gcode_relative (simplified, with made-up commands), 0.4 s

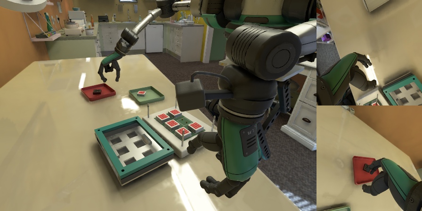R 496 -436 83, 1 0 -100, 84 -55 1, 43, tips 15 18 124, 24 76 126, 6 75 125, -10 40 65, -22 39 58. L 577 225 124, -3 -63 -77, -2 -77 63, 48, tips 15 -15 124, 23 -78 125, 7 -79 125, -10 -40 66, -21 -39 59. Base. Camera 780 372 380, -51 -72 -47, -82 58 1

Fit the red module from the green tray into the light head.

T1 G91 G1 X-61.9 Y50.6 Z0.1 A0.3 B0.1 C-9.3 S42.9
T1 M100 (ring) 0.0 1.0 1.3
T1 M100 (little) 0.9 0.1 1.1
T2 G91 G1 X0.0 Y0.0 Z0.0 A0.0 B0.0 C0.0 S48.7
